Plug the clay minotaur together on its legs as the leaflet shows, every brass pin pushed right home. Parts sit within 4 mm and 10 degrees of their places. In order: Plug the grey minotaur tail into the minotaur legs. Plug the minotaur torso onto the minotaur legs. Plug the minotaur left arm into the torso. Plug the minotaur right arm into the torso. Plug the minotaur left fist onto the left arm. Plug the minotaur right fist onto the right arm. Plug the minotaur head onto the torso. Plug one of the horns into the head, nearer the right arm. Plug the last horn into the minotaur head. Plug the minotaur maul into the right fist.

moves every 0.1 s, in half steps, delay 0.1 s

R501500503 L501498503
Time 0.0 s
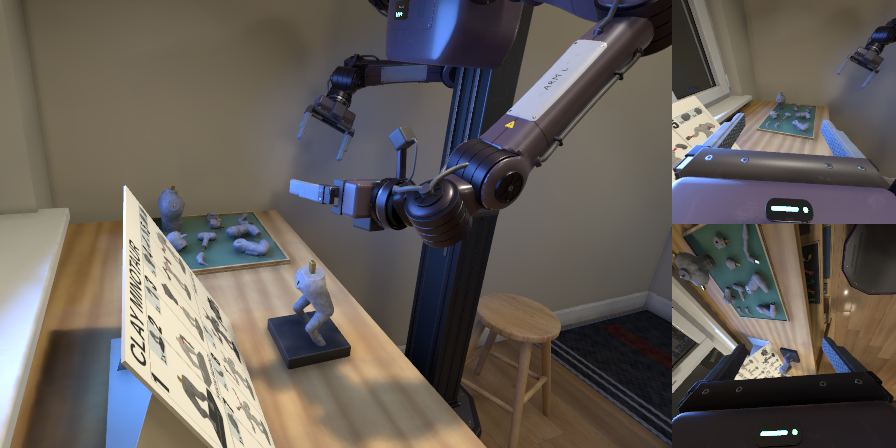C521 R493556542474578443588544520110e585501595 L499546421434511575576512564110e594476406

B500502504
B502506515
B503513530
B504519544
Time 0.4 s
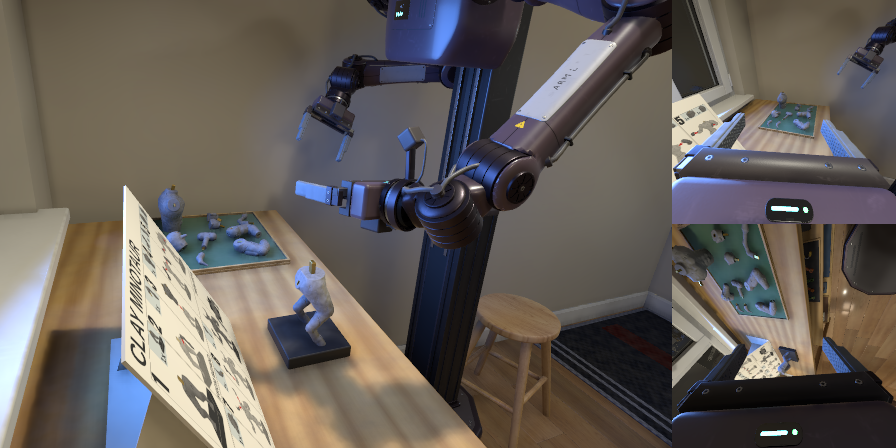C521 R492557538476578442587544522110e583501594 L502545418432512573573512567110e596476406

B505524555
B506527563
B506529569
B506530570
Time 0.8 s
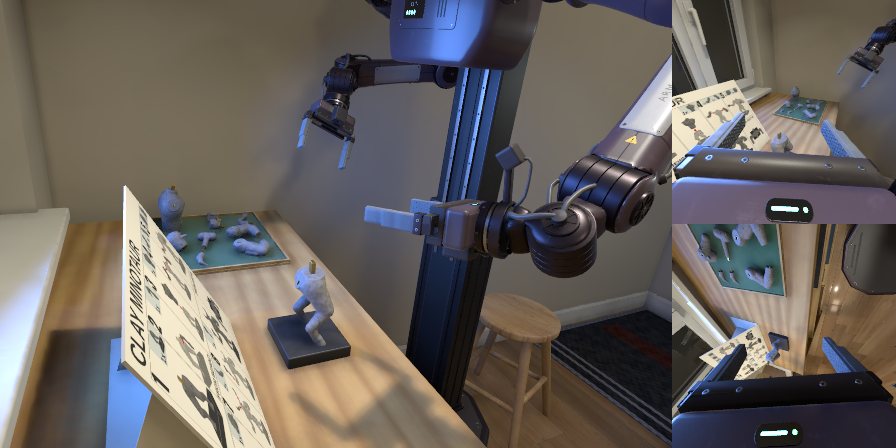C521 R496556513487578439582544537110e576501586 L527546396420511559560512579110e619476402

B506529568
B506526563
B505522554
B504518543
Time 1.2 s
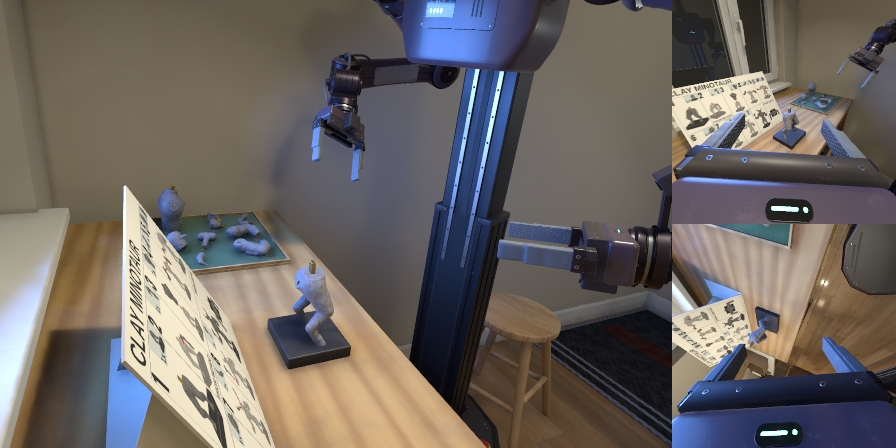C521 R505556486499578437572544553110e568501574 L560546378410511542543512589110e649476403

B503513530
B501506515
hold
hold
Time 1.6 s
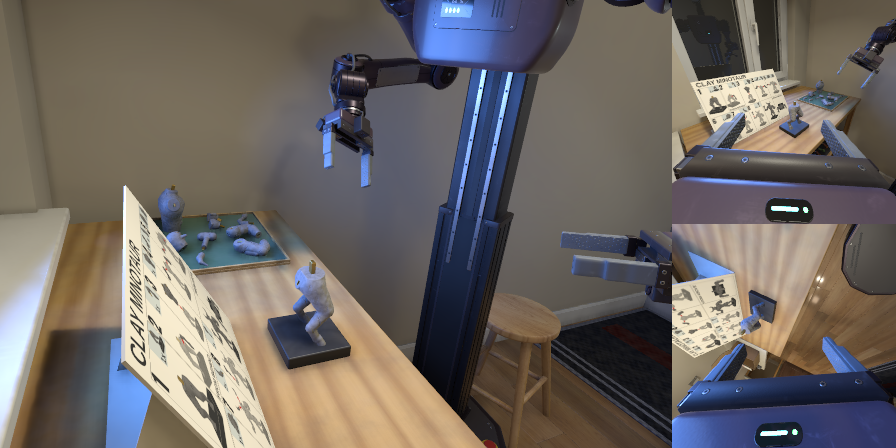C521 R510556477504578438568544559110e565501568 L573546373407511535536512593110e663476406

hold
hold
hold
hold
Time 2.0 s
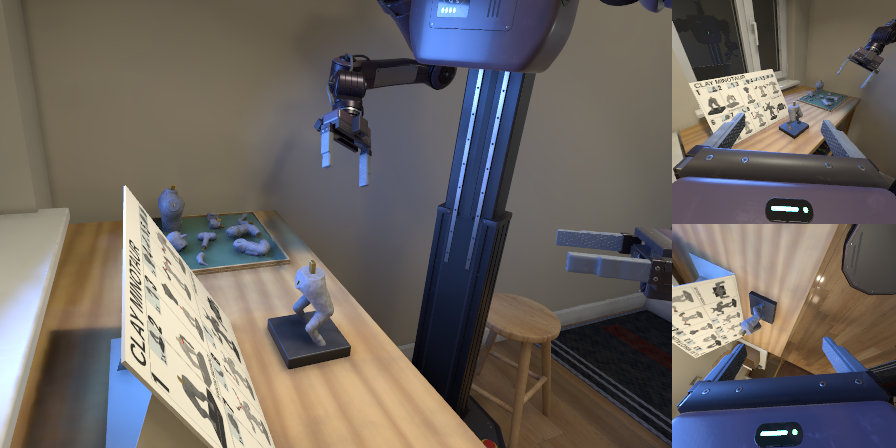C521 R509557478504578437568544559110e566501568 L572545374407511535536512592110e663476406

hold
hold
R498500505500500500485
R493504508502496503500
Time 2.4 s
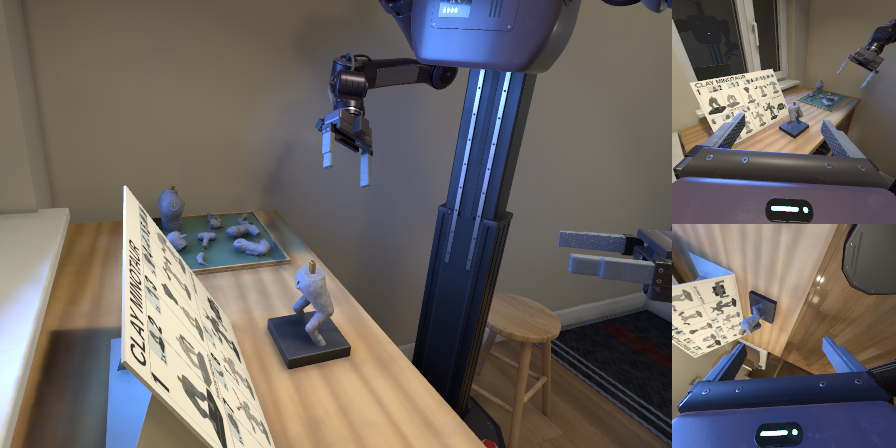C521 R510556477504578437568544559110e566501568 L572546374407511535536512592110e663476406

R489508513505490509460
R481514520510484515460
R474518528514478517460
R470520533517474518460
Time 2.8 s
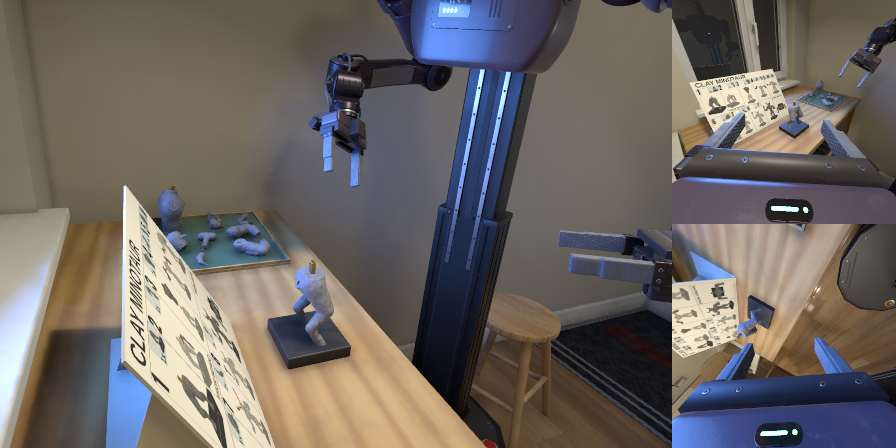C521 R507559480503582443559545567080e563502569 L572546374407511535536512592110e663476406

R470520533517474518460
R469520531517472518471
R472522532517472518500
R472522532517472518500
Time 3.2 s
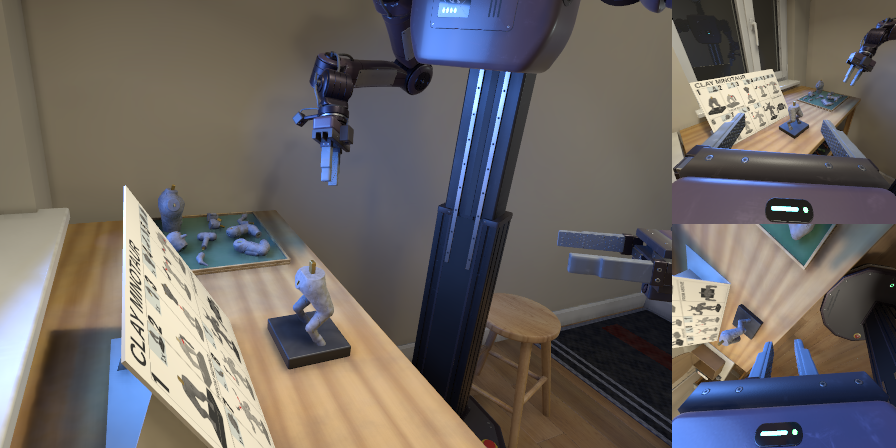C521 R500564487502589454536542583029e551506574 L572546374407511535536512592110e663476406

R472520532518472515500
R470520533517470514500e423500527
R470520533517470514500e420490529
R470522533518470513500e423490522
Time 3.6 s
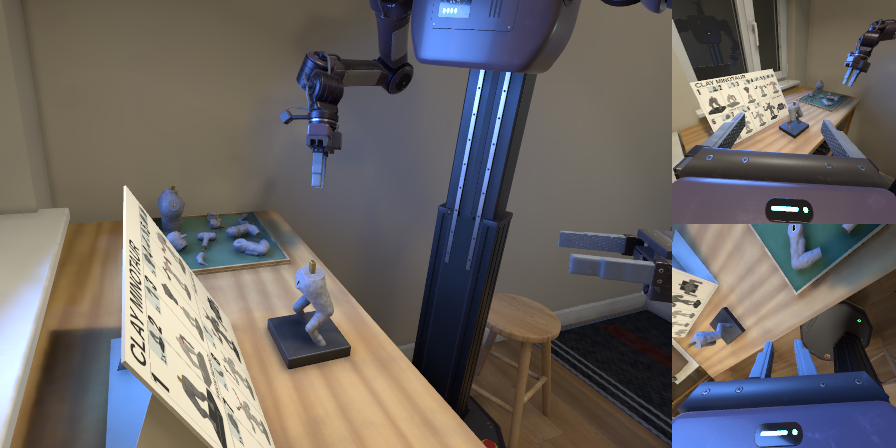C521 R494568494500594467511533594029e538507578 L572546374407511535536512592110e663476406

R470520533517470511500e416484522
R470520533517470509500e414478518
R472520532518470508500e411474513
R472520532518470508500e413474507
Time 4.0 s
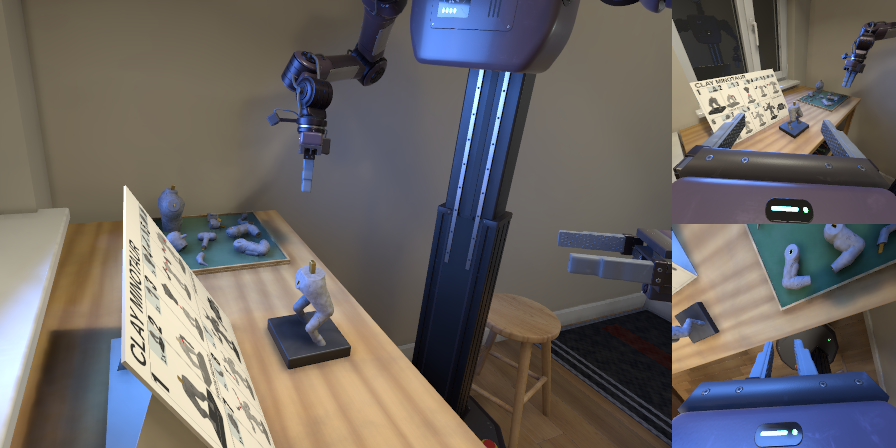C521 R487573500498598480486520597029e521503583 L572546374407511535536512592110e663476406

R470518533518470508500e414470502
R470518533519468505500e417470495
R473518533518468504500e419466490
R472520532518468504500e423468485
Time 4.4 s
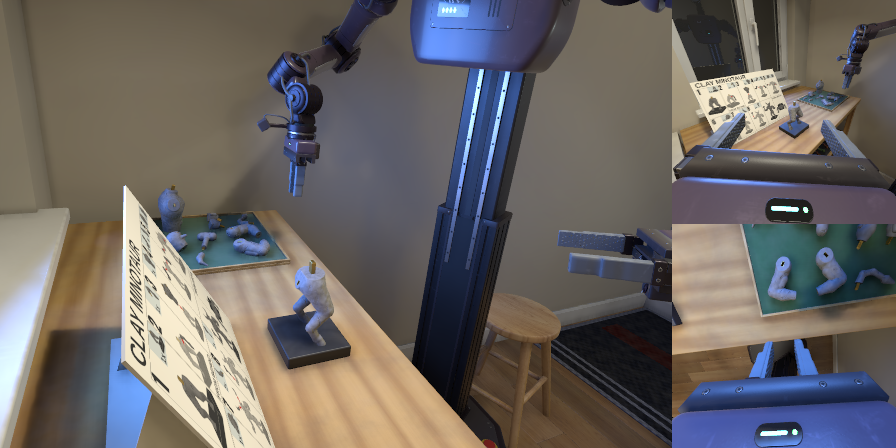C521 R480577507496600494462504593029e502496584 L572546374407511535536512592110e663476406

R470520533520468503500e427470479
R470518533519470501500e443482476
R472516532518470499500e451486474
R475516532520468498500e453486473
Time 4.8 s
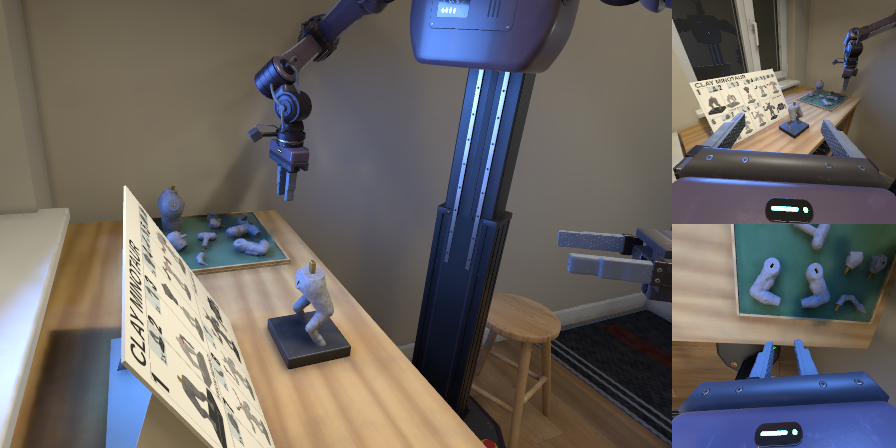C521 R473582514495600507441491580029e487490580 L572546374407511535536512592110e663476406

R472518532520468498500e458488470
R472518532519470497500e466494471
R472516532520470496500e470500471
R472516532519470494500e474502469
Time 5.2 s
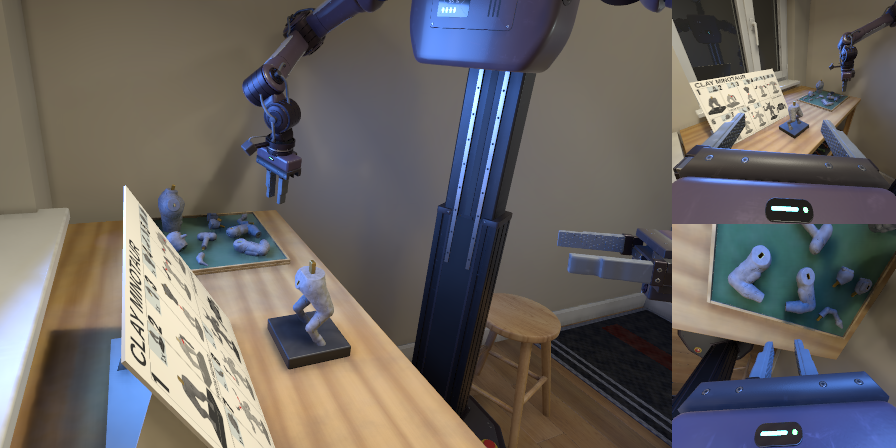C521 R467586520493597521423481562029e477487574 L572546374407511535536512592110e663476406

R472518532519470494500e474502469
R472518532519470494500e475504468
R471516530518470492500e484510470
R472516532520470491500e488512470
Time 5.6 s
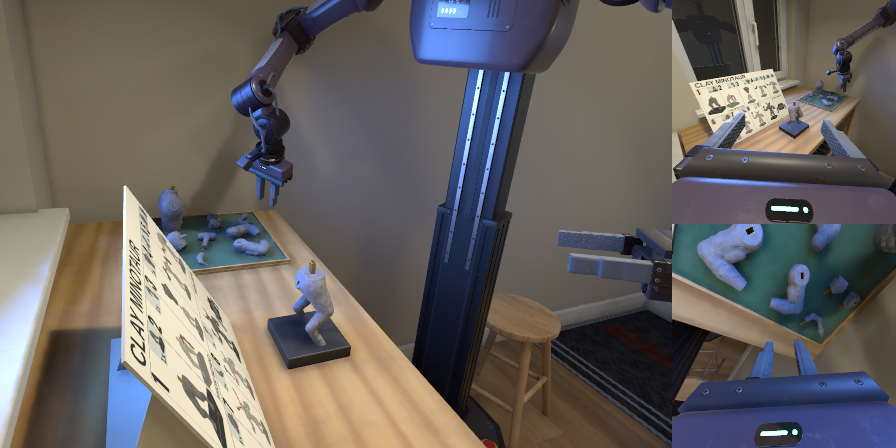C521 R460590527492594534410478539029e471487568 L572546374407511535536512592110e663476406

R474516531522472490500e488514470
R473516529521472488500e489516467
R473516529520472487500e490516469
R472516532520472487500
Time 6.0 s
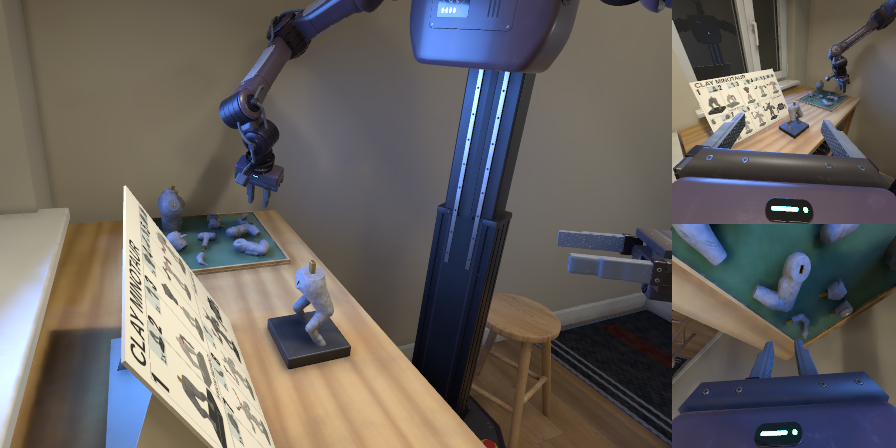C521 R455593533491589546403481517029e469489561 L572546374407511535536512592110e663476406

R472518532520474487500
R474518531520474487500
R475518530519474485500
R479520532516480487500
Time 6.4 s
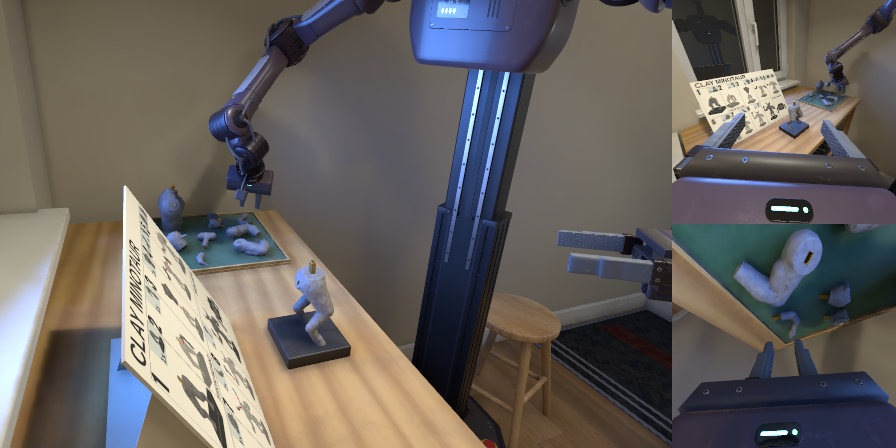C521 R448598540489581558401493492029e468494555 L572546374407511535536512592110e663476406

R479524532513486490500
R487522526507492496500
R495518519
R500510512
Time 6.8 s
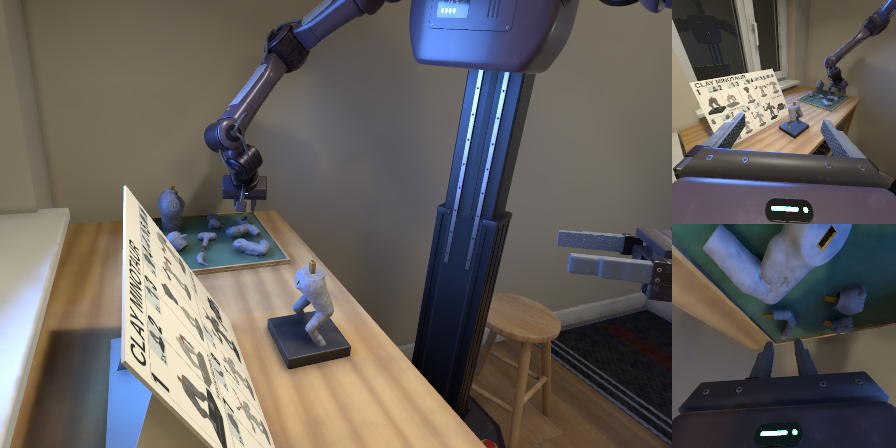C521 R444603546489576564402500482029e469497551 L572546374407511535536512592110e663476406

hold
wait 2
R501500502
hold
hold
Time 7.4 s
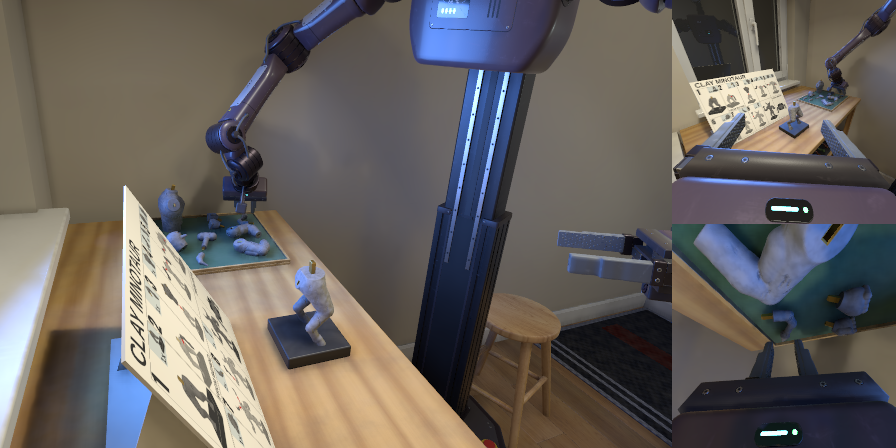C521 R444604547489576563402500482029e469497552 L572546374407511535536512592110e663476406

hold
hold
hold
R501498502
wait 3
R498510508
R495520516
R496524518
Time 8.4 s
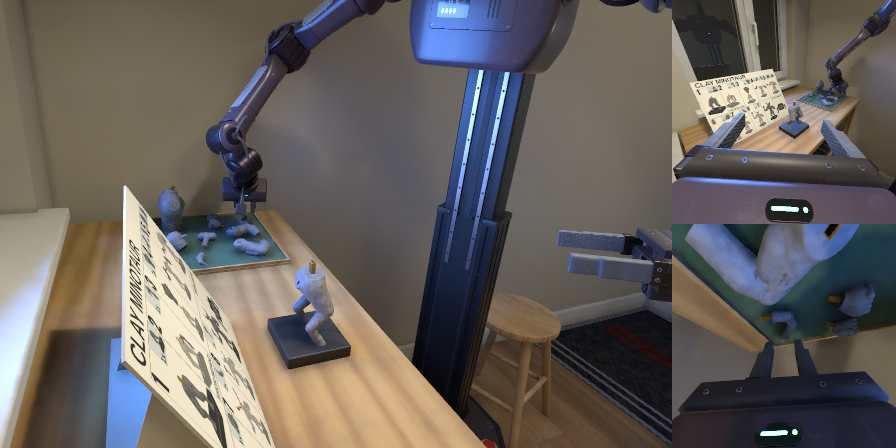C521 R443606548489576563402500483029e469497552 L572546374407511535536512592110e663476406

R497522520500500500500
R498518517
R498512513
R499506507
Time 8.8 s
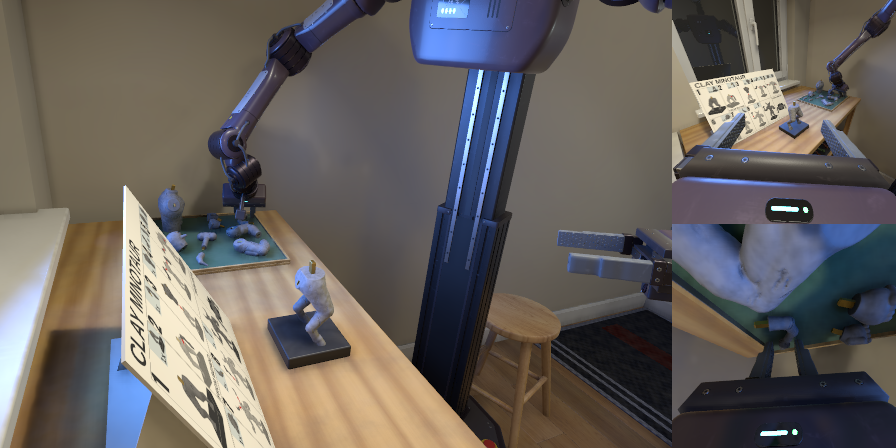C521 R442610552489576564402500483029e470499551 L572546374407511535536512592110e663476406

hold
hold
R501498502500500500471
hold
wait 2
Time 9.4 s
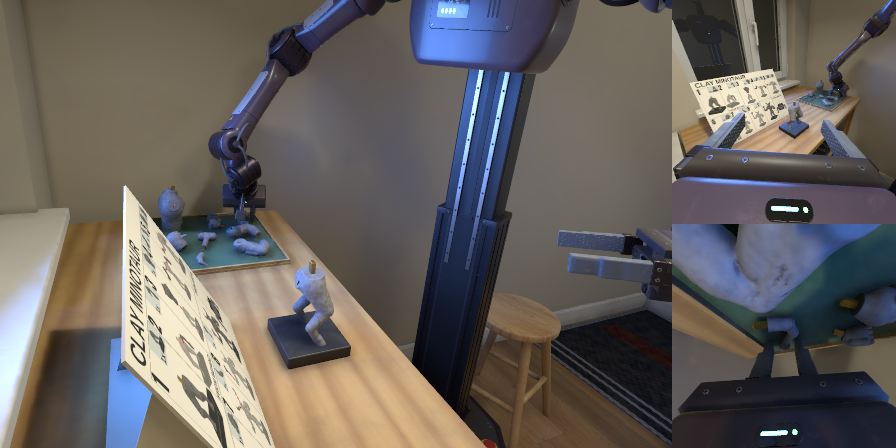C521 R442611552489576564402500483029e470499551 L572546374407511535536512592110e663476406

hold
hold
R503498501
R503486501
R501472502
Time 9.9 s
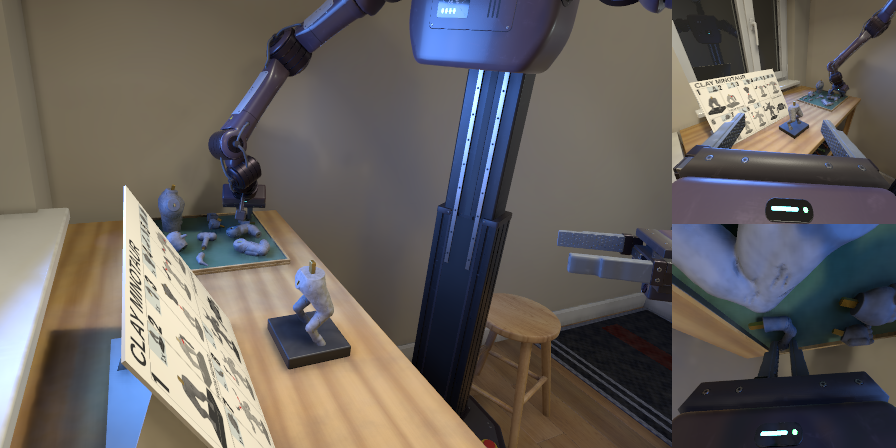C521 R442610552489576564402500483015e470499551 L572546374407511535536512592110e663476406

R499460503
R501454502
R502464503
R501478502
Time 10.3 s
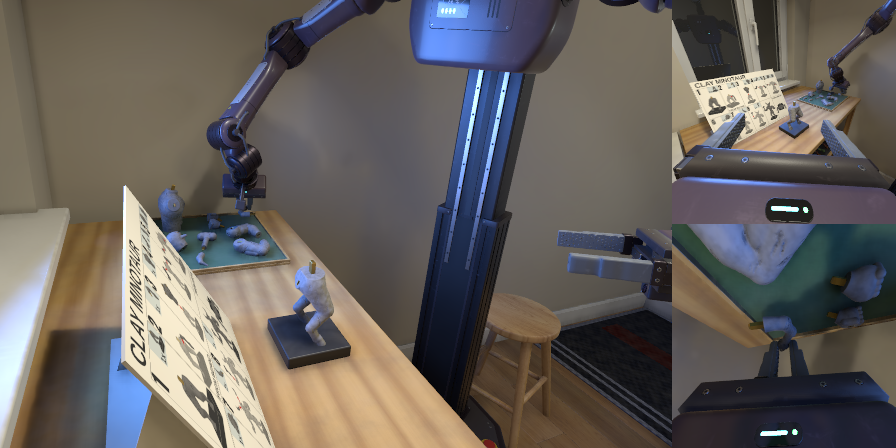C521 R442604552489576563402500482015e468494555 L572546374407511535536512592110e663476406

R500488500
hold
hold
hold
